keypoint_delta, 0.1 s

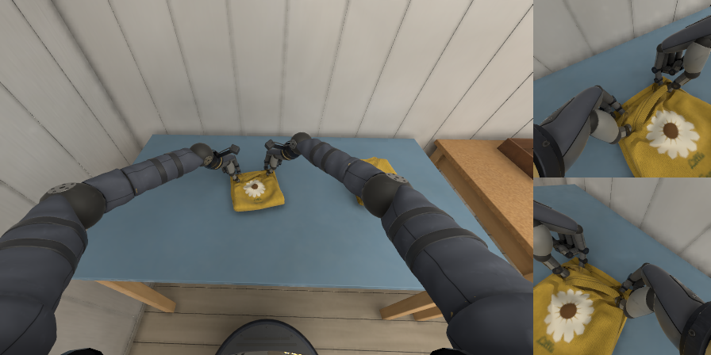R 4 595 566, -30 93 -22, -36 10 93, 0, tips 16 40 122, 17 58 123, 7 43 68, -10 40 60, -21 40 54. L -114 595 541, 35 93 -12, -5 -11 -99, 10, tips 15 -29 124, 15 -64 126, 6 -43 74, -10 -40 66, -22 -39 60. Base. Head 0 48. Camera 627, 0 74 67, 100 0 0

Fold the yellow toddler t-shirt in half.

R500500500t500501500i500498500m500500498r500500499l500500498 L500499500500500496500501505t500502500i500498499m500500499r500500500l500500500 E500500
